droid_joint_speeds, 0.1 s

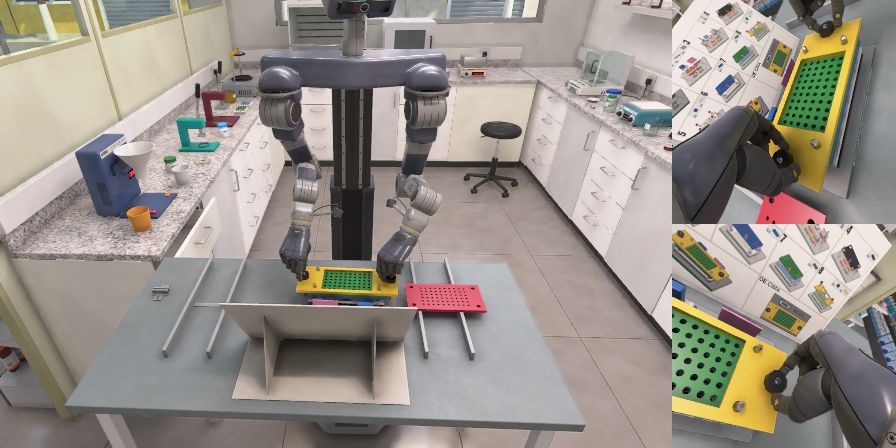R joints 23 -29 -35 123 -29 -64 21, 336 -146 103, -1 0 -100, 97 -23 -1, 12, tips 12 27 124, 15 64 125, 7 44 63, -10 42 56, -22 42 51. L joints 11 -14 -12 118 25 -79 -48, 341 105 103, 0 0 -100, -66 75 0, 10, tips 19 -30 124, 16 -66 125, 6 -45 63, -10 -43 56, -22 -42 51. Torso joints 744. Base. Camera 1283 -5 854, -85 -4 -52, -3 100 -2

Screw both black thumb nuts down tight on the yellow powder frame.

[0.00, 0.00, 0.01, 0.00, 0.01, 0.00, -0.01, 0.83, 0.002, -0.016, -0.002, 0.001, 0.017, 0.000, 0.000, 0.000, 0.000, 0.000, 0.000, 0.000, 0.000, 0.000, 0.000, -0.01, 0.00, 0.00, 0.00, -0.01, 0.00, 0.01, 0.82, 0.008, 0.020, 0.002, 0.002, -0.016, 0.002, 0.000, 0.000, 0.000, 0.000, 0.000, 0.000, 0.000, 0.000, 0.000, 0.000, 0.000, 0.000, 0.00]
